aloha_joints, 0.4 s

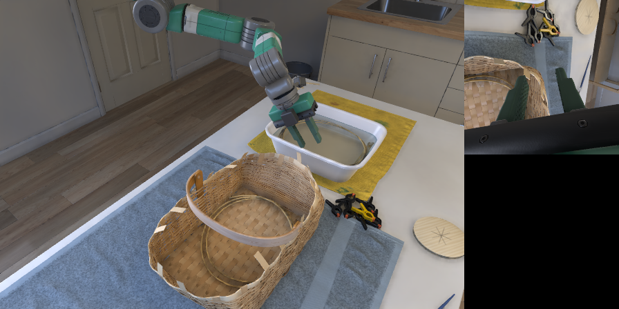R joints -29 81 82 88 132 88 -163, 657 -94 250, 53 17 -83, 80 23 56, 37. Torso joints 212. Base. Camera 935 -797 778, -47 62 -62, 79 61 0
[-0.508, 1.416, 1.429, 1.541, 2.301, 1.543, -2.837, 0.34, 0.212, 0.000, 0.000, 0.000]

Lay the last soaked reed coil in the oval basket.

[-0.680, 1.416, 1.461, 1.577, 2.351, 1.544, -2.901, 0.28, 0.211, 0.000, 0.000, 0.000]
